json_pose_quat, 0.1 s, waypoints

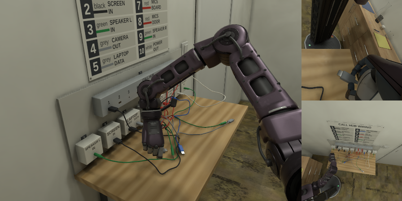R 360 -378 982, 8 -23 -97, -16 96 -24, 4, tips 11 27 90, 16 49 91, 5 38 52, -9 36 46, -19 35 43. Base. Camera 330 215 1422, 6 -92 -40, -100 -5 -5
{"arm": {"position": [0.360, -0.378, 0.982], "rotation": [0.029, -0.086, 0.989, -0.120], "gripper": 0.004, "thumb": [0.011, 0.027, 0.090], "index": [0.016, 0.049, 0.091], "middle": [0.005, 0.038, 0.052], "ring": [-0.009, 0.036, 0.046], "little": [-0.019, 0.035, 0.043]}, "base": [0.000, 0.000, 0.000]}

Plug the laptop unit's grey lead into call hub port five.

{"arm": {"position": [0.361, -0.376, 0.982], "rotation": [0.029, -0.086, 0.988, -0.121], "gripper": 0.000, "thumb": [0.015, 0.049, 0.075], "index": [0.019, 0.029, 0.076], "little": [-0.018, 0.035, 0.043]}, "base": [-0.016, -0.022, 0.071]}
